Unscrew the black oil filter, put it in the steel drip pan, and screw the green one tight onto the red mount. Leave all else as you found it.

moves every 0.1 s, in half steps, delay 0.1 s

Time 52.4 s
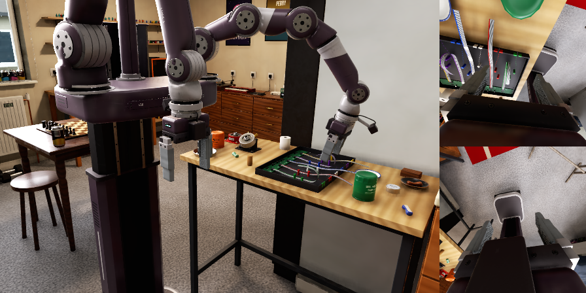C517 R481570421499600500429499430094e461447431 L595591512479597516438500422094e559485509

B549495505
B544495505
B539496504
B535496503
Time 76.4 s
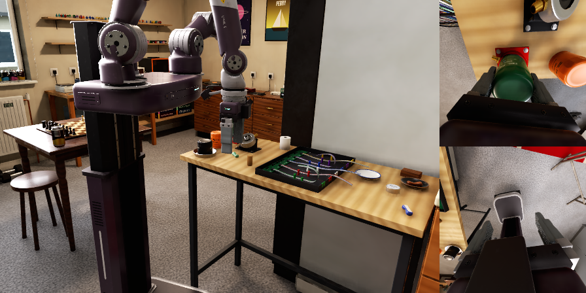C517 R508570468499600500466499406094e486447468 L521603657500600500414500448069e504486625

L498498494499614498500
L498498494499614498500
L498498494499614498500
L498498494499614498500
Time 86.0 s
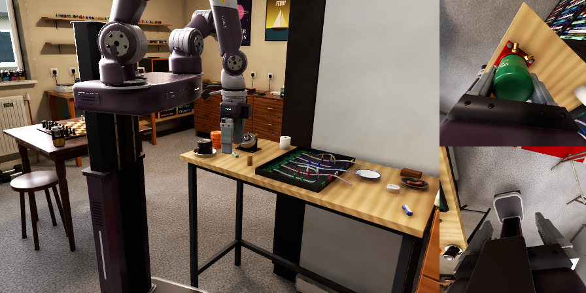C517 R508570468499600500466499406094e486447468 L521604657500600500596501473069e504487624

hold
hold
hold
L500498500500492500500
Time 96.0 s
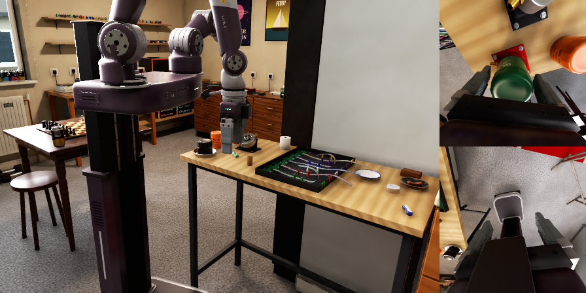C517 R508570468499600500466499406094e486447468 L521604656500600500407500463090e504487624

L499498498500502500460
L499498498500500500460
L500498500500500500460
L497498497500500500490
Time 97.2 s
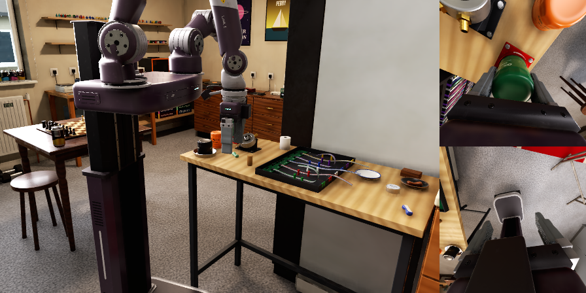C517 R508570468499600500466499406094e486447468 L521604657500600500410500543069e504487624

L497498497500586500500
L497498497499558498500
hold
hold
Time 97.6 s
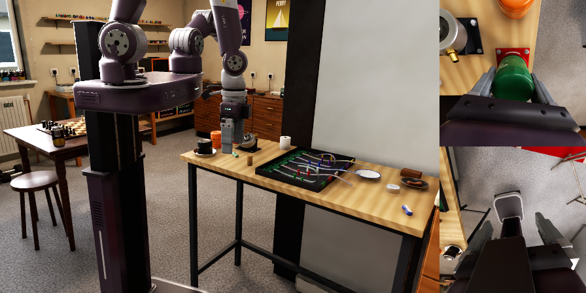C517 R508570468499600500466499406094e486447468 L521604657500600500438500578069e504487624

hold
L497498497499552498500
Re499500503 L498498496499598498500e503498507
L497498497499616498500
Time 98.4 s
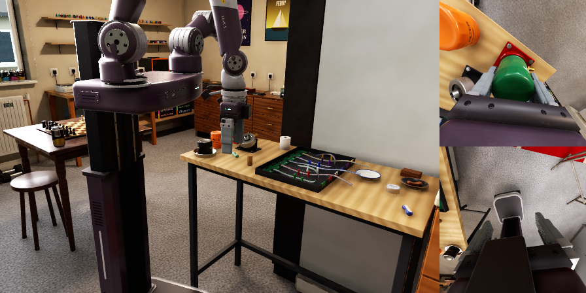C517 R508570468499600500466499406094e486447468 L521604657499600500527500596069e505487625

L497498497500620500500
L497496497500620500500
L497496497499620498500
L497496497498620501500
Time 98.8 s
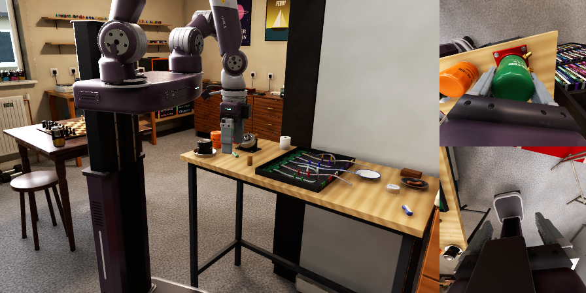C517 R508570468499600500466499406094e486447468 L521604657500600501593500536069e505487625

L497496497500614500500
L497496497501574497500
L497496497498532501500
hold
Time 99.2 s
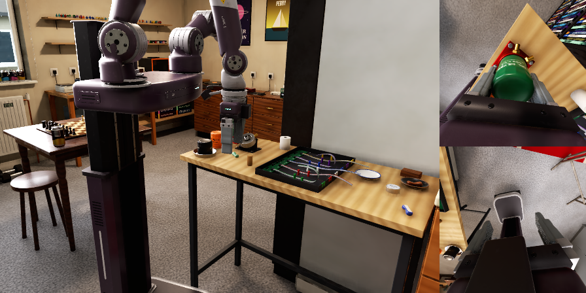C517 R508570468499600500466499406094e486447468 L521604657500600501598500479069e504487625

L497496497500508500500
hold
hold
L497496497500508500525
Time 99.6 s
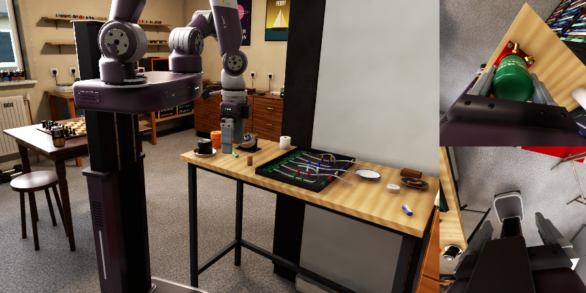C517 R508570468499600500466499406094e486447468 L521604657500600500597500476069e504487625

hold
hold
hold
hold
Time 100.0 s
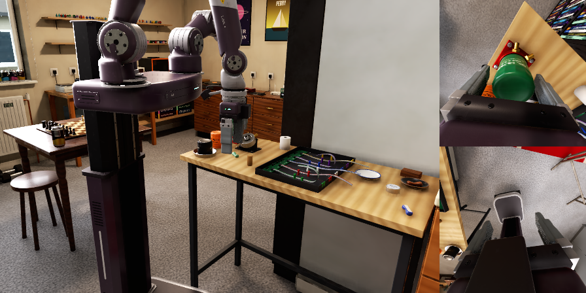C517 R508570468499600500466499406094e486447468 L521604656500600500596500473094e504487625

L499486498
L499468498
L499440498
L497420497
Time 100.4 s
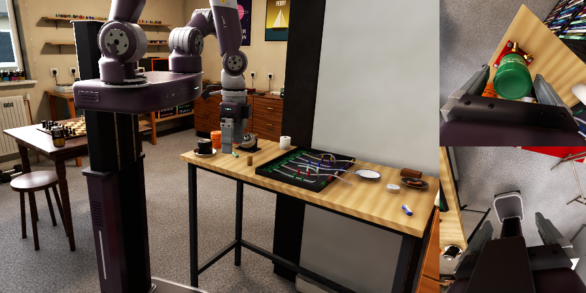C517 R508570468499600500466499406094e486447468 L521600656500600500596500473094e504484624

L497406499
L497404499
L499406498
L500412500
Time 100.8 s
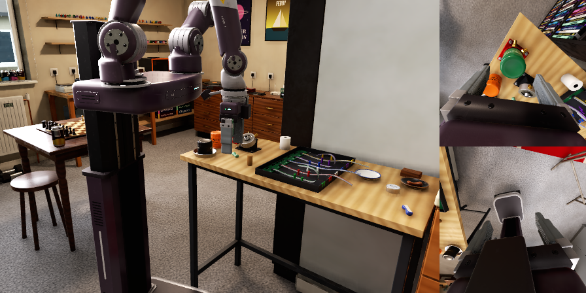C517 R508570468499600500466499406094e486447468 L521581656500600501596500473094e502469620

L500432500
L497454499
L497476499
hold
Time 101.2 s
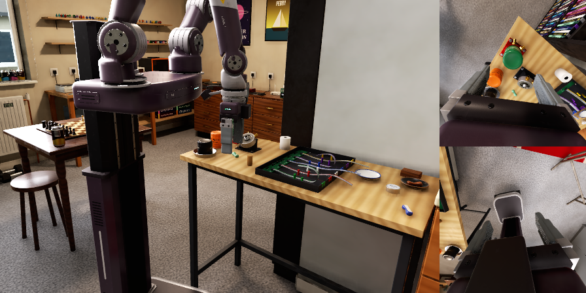C517 R508570468499600500466499406094e486447468 L521568656500600501596500473094e500459616

hold
hold
hold
hold
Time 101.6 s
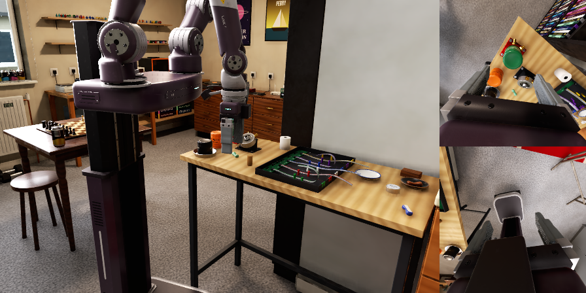C517 R508570468499600500466499406094e486447468 L521568657499600500596501473094e499458616

hold
hold
hold
hold
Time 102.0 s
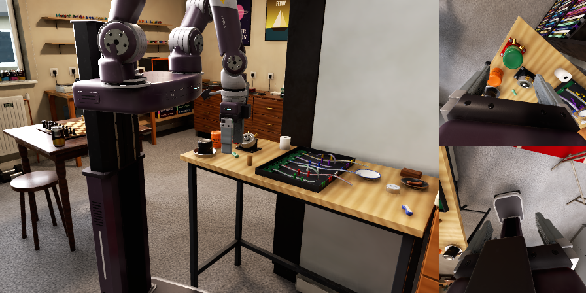C517 R508570468499600500466499406094e486447468 L521568657499600500596501473094e499458616

hold
hold
hold
hold
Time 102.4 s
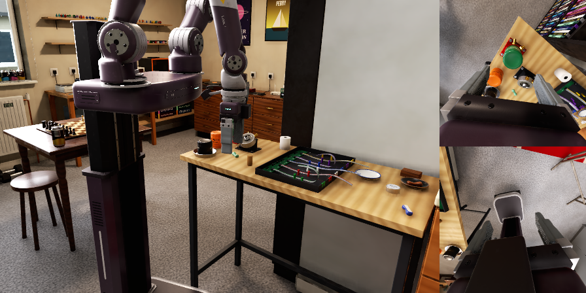C517 R508570468499600500466499406094e486447468 L521568657499600500596501473094e499458616

hold
hold
hold
hold
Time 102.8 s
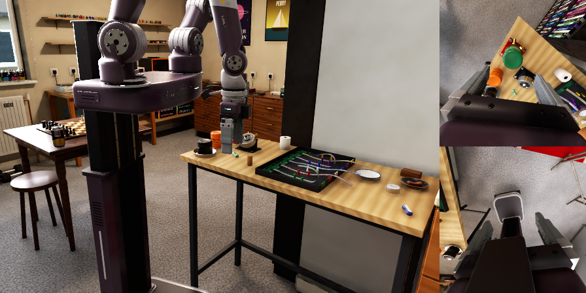C517 R508570468499600500466499406094e486447468 L521568657499600500596501473094e499458616

done
